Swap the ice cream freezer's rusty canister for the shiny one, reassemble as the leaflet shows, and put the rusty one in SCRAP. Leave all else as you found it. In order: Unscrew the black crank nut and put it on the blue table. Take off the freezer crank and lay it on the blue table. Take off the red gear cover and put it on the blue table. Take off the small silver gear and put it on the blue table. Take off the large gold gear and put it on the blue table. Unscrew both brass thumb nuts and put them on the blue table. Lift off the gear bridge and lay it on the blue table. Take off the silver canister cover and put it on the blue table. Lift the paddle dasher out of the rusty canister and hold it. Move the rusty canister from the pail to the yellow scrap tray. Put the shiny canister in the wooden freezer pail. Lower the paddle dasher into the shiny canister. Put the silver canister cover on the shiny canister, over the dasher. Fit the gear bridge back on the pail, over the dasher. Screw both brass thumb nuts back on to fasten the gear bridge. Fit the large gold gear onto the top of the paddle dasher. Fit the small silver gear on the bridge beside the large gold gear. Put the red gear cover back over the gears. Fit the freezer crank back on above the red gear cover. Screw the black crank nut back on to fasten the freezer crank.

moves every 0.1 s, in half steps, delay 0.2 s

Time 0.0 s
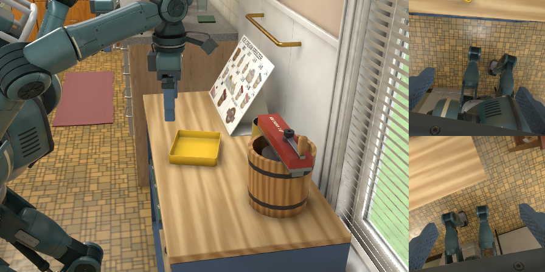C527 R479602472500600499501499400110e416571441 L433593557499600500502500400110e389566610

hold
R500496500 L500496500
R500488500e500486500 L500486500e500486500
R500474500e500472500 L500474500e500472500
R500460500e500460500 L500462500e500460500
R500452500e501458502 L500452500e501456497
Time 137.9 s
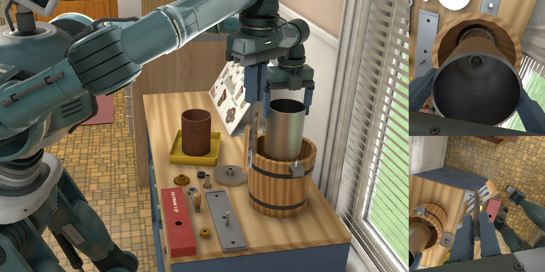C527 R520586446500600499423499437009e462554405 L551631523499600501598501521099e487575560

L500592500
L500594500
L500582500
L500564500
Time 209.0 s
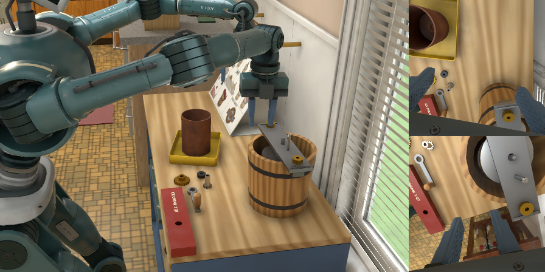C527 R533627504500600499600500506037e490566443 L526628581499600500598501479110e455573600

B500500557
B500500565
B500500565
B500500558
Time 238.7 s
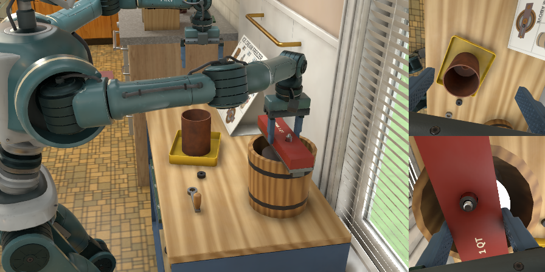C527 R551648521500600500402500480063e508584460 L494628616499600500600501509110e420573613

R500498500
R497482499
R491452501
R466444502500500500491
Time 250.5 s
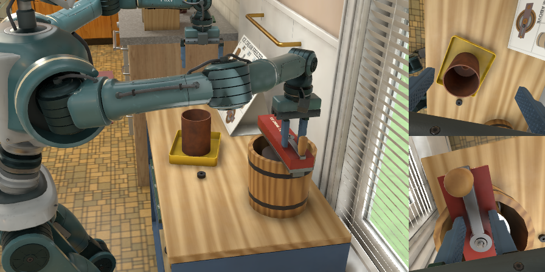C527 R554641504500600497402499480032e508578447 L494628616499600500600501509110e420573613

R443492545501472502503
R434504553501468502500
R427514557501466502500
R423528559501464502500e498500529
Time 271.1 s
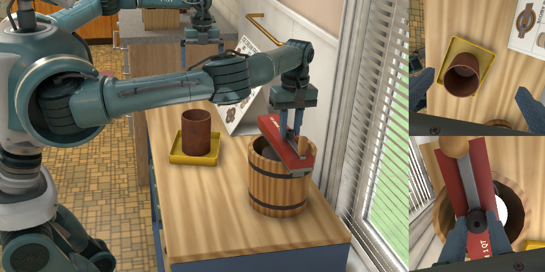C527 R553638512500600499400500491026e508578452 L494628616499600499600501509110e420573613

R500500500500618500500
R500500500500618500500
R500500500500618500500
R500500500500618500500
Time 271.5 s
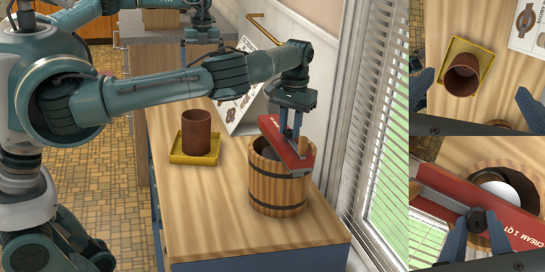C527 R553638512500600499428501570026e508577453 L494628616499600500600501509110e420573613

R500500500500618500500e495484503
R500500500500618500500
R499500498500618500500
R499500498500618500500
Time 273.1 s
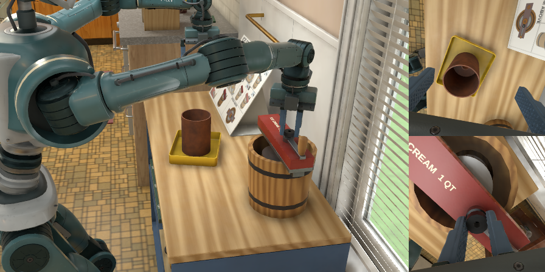C527 R553638512500600500595500470026e506571455 L494628616499600499600501509110e420573613

R500500500500500500500
R500500500500492500500
R500500500500452500500
R500500500500410500500e500502500
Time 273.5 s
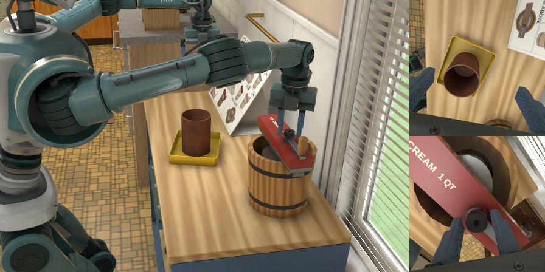C527 R553638512500600499596500471037e506571455 L494628616499600500600501509110e420573613

R500502500500388500500
R501500502500382500500
R500500500500380500500
R500500500500382500500
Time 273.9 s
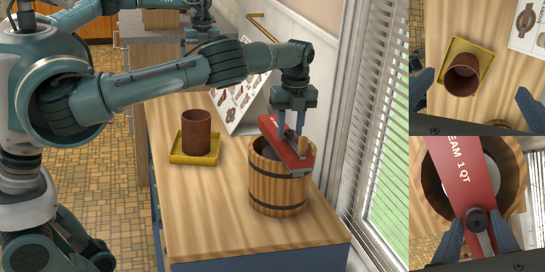C527 R553638512500600499597500524037e506571455 L494628616499600500600501509110e420573613

R500500500500382500500
R500500500500382500500
R502500499502382499500
R500500500502382499500
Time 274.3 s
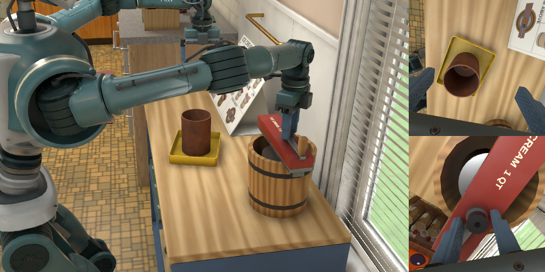C527 R553638512499600499545501589037e507574454 L494628616499600500600501509110e420573613

R500500500500382500500
R500500500500382500500e500500500
R500500500500382500500
R500498500500382500500
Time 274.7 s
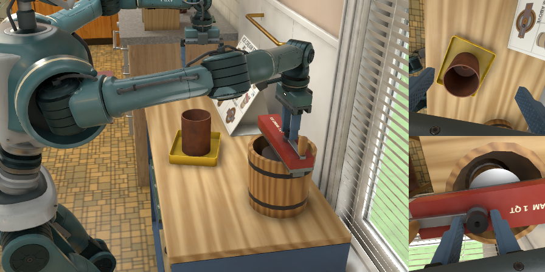C527 R553638512500600499462501593037e508577453 L494628616499600500600501509110e420573613

R500500500500382500500
R500500500500382500500
R500502500500382500500
R500500500500382500500
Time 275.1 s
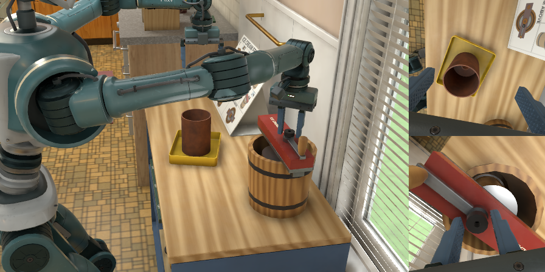C527 R553638512500600499405500532037e508577453 L494628616499600500600501509110e420573613

R500500500500382500500
R500500500500382500500
R500500500500382500500
R500500500500388500483e500500500
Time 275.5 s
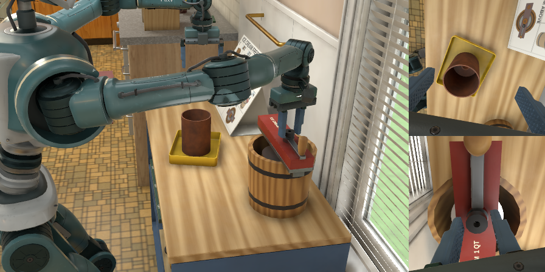C527 R553638512500600499414500450037e508579452 L494628616499600500600501509110e420573613

R500500500500428500500
hold
hold
R497500499500508500500
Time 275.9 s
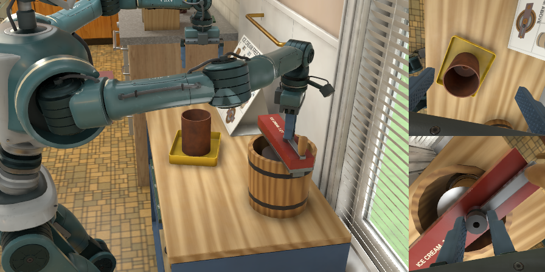C527 R553638512500600499469500405027e508580452 L494628616499600500600501509110e420573613

R497500499500550500500
R497500499501594502500
R497500499501618502500
R498500501500624500500
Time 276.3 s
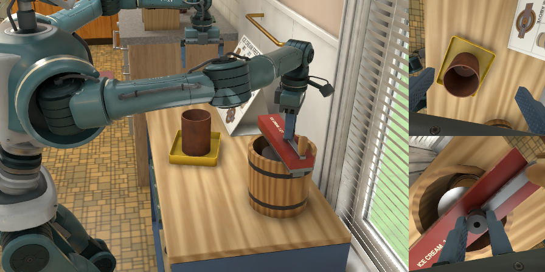C527 R553638512501600499458500409027e508580452 L494628616499600499600501509110e420573613

R498500501500624500500
R500500500500624500500e498488504
R500500500500622500500
R500500500500622500500
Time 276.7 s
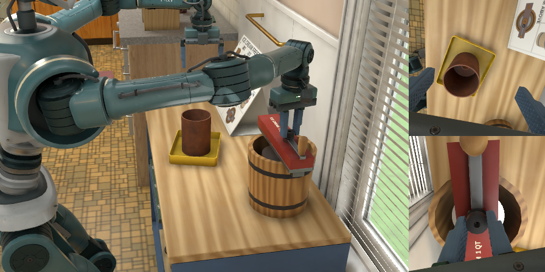C527 R553638512500600499404500473026e508579452 L494628616499600500600501509110e420573613

R500500500500622500500
R500500500500624500500
R500500500500622500500
R500500500500622500500e498488504
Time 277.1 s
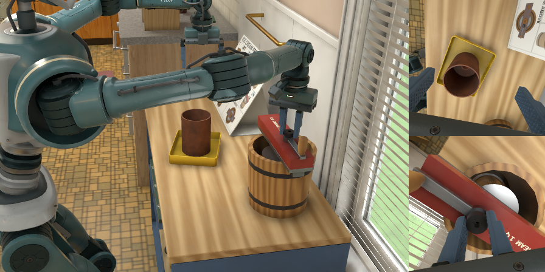C527 R553638512500600499418501558026e508577453 L494628616499600500600501509110e420573613

R500500500500622500500
R500500500500622500500
R502500499500622500500
R502500499500624500500
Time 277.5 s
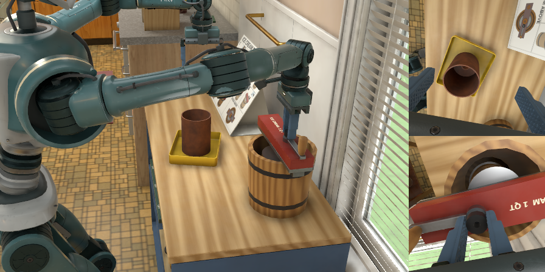C527 R553638512500600499493501600026e507575453 L494628616499600500600501509110e420573613

R502500499500622500500
R502500499500622500500e496484505
R501500497500624500500
R501500497500616500500
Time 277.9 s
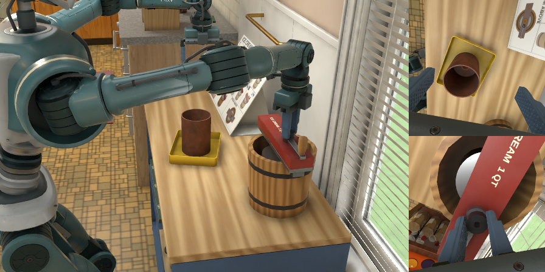C527 R553638512500600499572501569026e507574454 L494628616499600500600501509110e420573613

R500500500500576500500
R499500503500530500500
R499500503
hold
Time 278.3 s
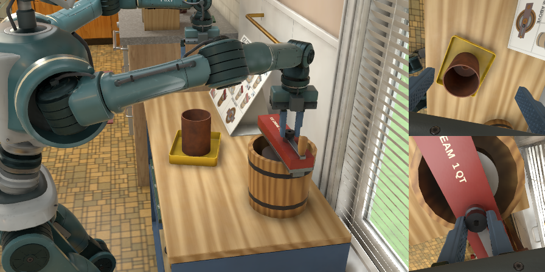C527 R553638511500600499600500501027e506571455 L494628616499600500600501509110e420573613

R499500503500502500514
hold
hold
hold
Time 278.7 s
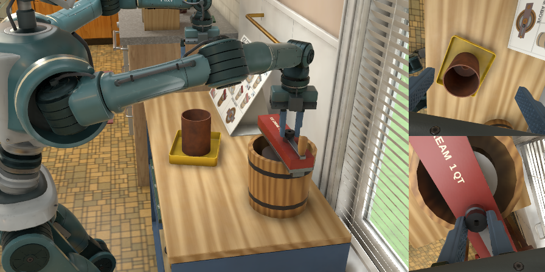C527 R553638512500600499600500499032e506571455 L494628616499600500600501509110e420573613

R499496498500500500507
R495476496500496500500
R486454488500492500514
R462460467500486500500
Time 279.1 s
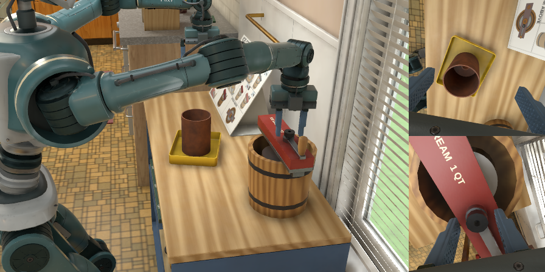C527 R553638512500600499600500499048e506571455 L494628616499600500600501509110e420573613

R440480445501482502518
R428492433501478502500
R425490433500476500518
R424490434498474501500
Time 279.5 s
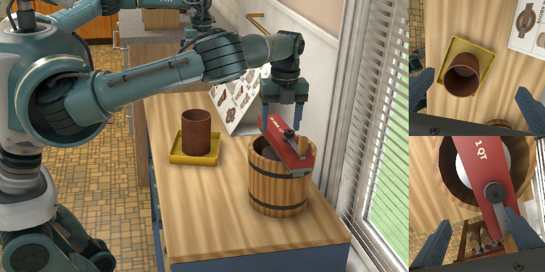C527 R544631504500600500600500509074e504565444 L494628616499600499600501509110e420573613

R424490434498474501519e472490417
R425492433499476503500e468494419
R429490435499476503513
R439492443498478501500
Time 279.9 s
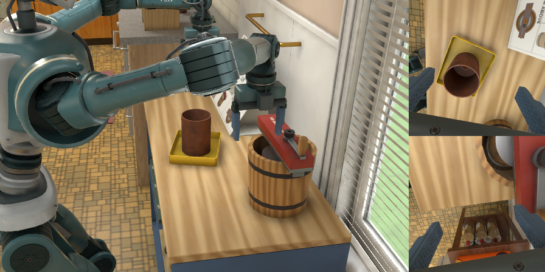C527 R528629490501600500596499527102e499562424 L494628616499600499600501509110e420573613

R450494455498482501500
R471498475
R490500492
hold
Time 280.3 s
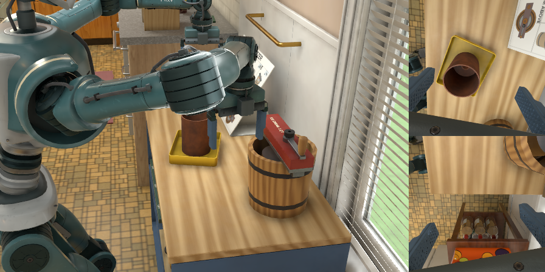C527 R515628480500600499591500541110e493564410 L494628616499600499600501509110e420573613

R500500500500500500500
hold
hold
hold
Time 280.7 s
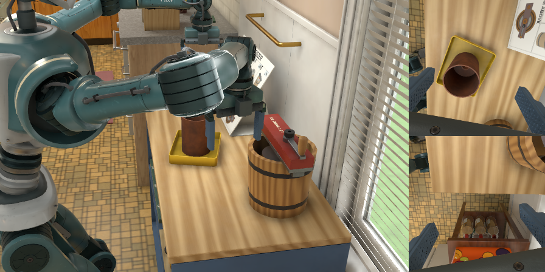C527 R515628479500600499591500541110e492564409 L494628616499600500600501509110e420573613

hold
hold
hold
hold
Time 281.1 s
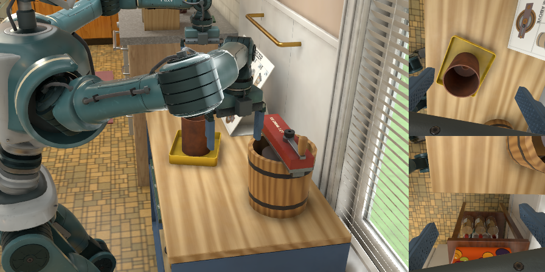C527 R515628479500600499591500541110e492564409 L494628616499600500600501509110e420573613

hold
hold
hold
hold
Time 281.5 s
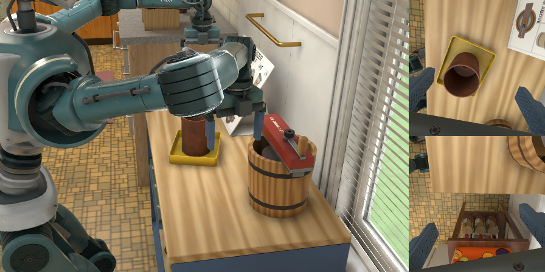C527 R515628479500600499591500541110e492564409 L494628616499600500600501509110e420573613

done
